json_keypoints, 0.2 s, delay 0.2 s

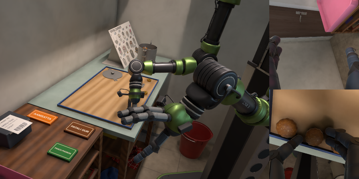R 442 -176 24, 0 0 -100, -7 -100 0, 45, tips 0 -32 145, 12 30 147, -12 30 146. L 565 317 324, 92 18 -34, -33 -6 -94, 126, tips 0 75 145, 12 -74 147, -12 -74 147. Base. Camera 672 670 663, -22 -84 -49, -97 19 12
{"right": {"points": [442.0, -175.7, 144.3, 443.9, -143.8, 24.1, 439.5, -208.7, 24.4], "thumb": [0.0, -31.7, 145.4], "index": [11.5, 30.4, 146.7], "middle": [-11.5, 30.4, 146.5]}, "left": {"points": [454.4, 295.3, 364.5, 541.0, 312.8, 255.3, 589.3, 322.1, 392.9], "thumb": [0.0, 75.2, 145.4], "index": [11.5, -74.1, 146.5], "middle": [-11.5, -74.1, 146.5]}, "base": [0.0, 0.0, 0.000]}

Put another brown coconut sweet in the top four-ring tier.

{"right": {"points": [442.0, -175.9, 144.1, 443.5, -150.8, 24.0, 440.0, -201.9, 24.2], "thumb": [0.0, -22.4, 144.0], "index": [11.5, 22.5, 145.7], "middle": [-11.5, 22.3, 145.5]}, "left": {"points": [454.5, 295.3, 364.4, 541.2, 312.8, 255.2, 589.5, 322.1, 392.8]}, "base": [-0.1, -0.1, 0.000]}
